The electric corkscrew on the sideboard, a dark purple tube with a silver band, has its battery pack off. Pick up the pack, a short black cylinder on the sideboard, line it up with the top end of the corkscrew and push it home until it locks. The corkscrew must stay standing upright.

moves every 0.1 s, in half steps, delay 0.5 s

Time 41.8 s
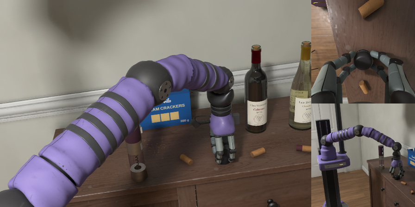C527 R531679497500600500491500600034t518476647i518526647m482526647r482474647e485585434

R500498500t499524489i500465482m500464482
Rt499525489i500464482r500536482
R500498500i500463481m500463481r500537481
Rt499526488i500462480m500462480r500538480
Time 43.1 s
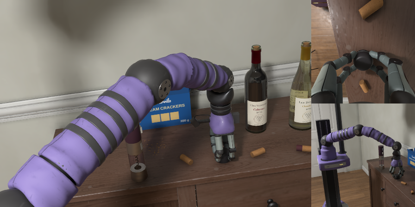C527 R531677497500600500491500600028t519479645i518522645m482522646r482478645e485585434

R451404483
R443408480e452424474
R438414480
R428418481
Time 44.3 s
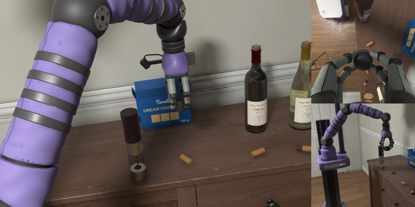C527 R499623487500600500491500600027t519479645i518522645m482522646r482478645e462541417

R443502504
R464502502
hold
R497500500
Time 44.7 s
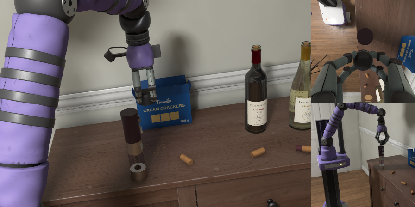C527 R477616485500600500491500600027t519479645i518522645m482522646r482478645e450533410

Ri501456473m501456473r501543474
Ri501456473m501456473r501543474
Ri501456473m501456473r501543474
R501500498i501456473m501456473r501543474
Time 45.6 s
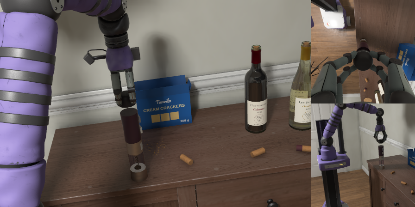C527 R466617486500600500491500600027t519479645i518522645m482522646r482478645e446531408

R500514500t498529485i502456473m502456473r502543474
R500516500i502456473m502456473r502543474
R498526499i502456474m502456473r502543475
R500538500i502457474m502456474r502543475
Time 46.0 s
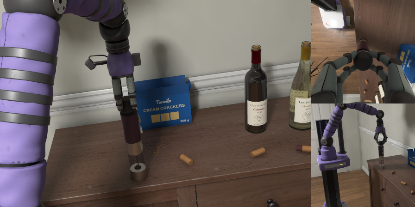C527 R466622486500600500491500600027t519479645i518522645m482522646r482478645e446532410

R500546500t499530485i500457475m500457475
R500546500
R500544500
R500532500
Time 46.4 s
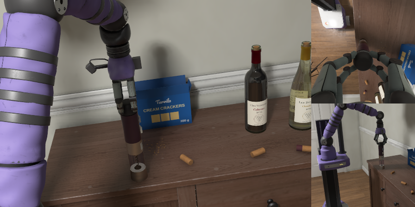C527 R466623486500600501491499600027t519479645i518522645m482522645r482478645e446532410

R502502504500500500500
hold
hold
hold
hold
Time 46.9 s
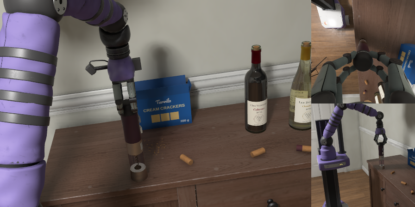C527 R466624486501600501491499600027t519479644i518521645m482522645r482478644e447532410

R500502500
hold
R500500500
R500496497499500502500
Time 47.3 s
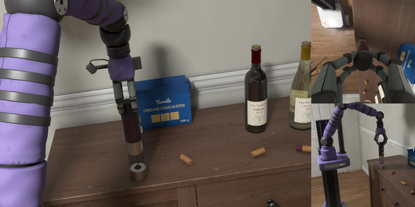C527 R466623486501600501491499600027t520479645i518521645m482522645r482478645e446532410

R498494496
hold
R498494499500500500500
hold
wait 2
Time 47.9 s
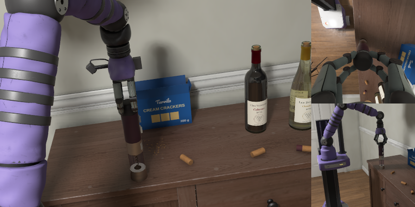C527 R466623486500600500491500600027t520479645i518521645m482522645r482478645e447532410

R500502500
R500504500t499524490i500466484m500466483r500535484
R500502500t500508497i500487496m500487496r500513496
Rt500499500i500500501m500500501r500500501
Rt500499500i500501500m500501500r500499500
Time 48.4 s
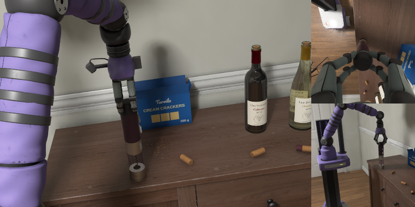C527 R466623486500600500491500600027t520479645i518521645m482522645r482478645e446532410

Rt500499500i500501500m500501500r500499500
Rt500499499i500502499m500502499r500499499
Rt499498500i500502500m500502500r500498500
Rt499498500i500502500
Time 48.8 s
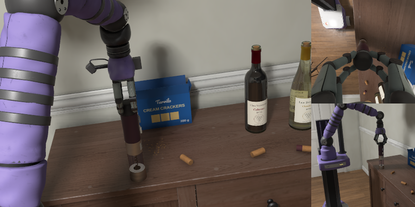C527 R466623486500600500491500600030t520477645i518523645m482523646r482476645e447532410

Rt499497500i500502500m500502500r500498500
R500488500t499489501i500510501m500509501r500491501
R500472497t499484501i500515501m500515501r500486501
R498454496t500486501i500515501m500515501r500486501
R496442492m500510500
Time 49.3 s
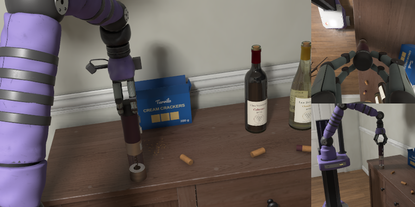C527 R466623486500600500491500600036t519474645i518526645m482526646r482473646e447532410

R491434481
R488434472
R486446468
R486466471
R491484481
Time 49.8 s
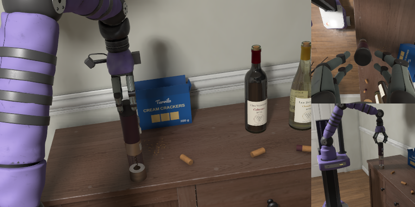C527 R466616485500600500491500600065t519459646i518540647m482540647r482460647e445530407

hold
hold
hold
hold
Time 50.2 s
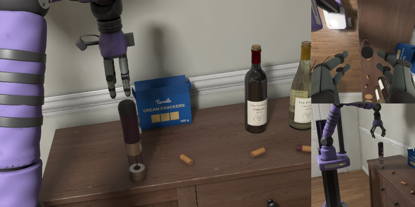C527 R464604480500600500491500600069t519457646i518542647m482543647r482458647e442527401

hold
hold
hold
hold
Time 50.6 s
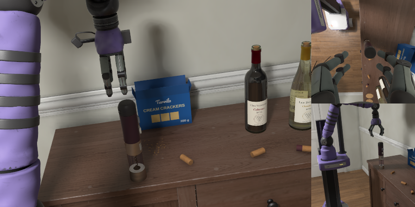C527 R463602478500600500491500600069t519457646i518542647m482543647r482458647e441526398

hold
hold
hold
hold
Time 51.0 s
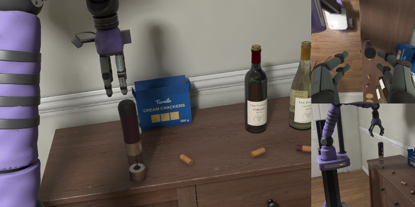C527 R462602478500600500491500600069t519457646i518542647m482543647r482458647e441526398

hold
hold
hold
hold
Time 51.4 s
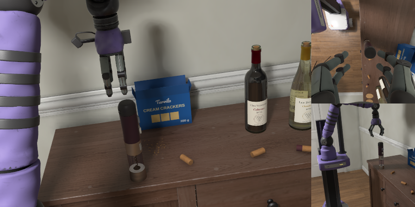C527 R462602478500600500491500600069t519457646i518542647m482543647r482458647e441526398

done
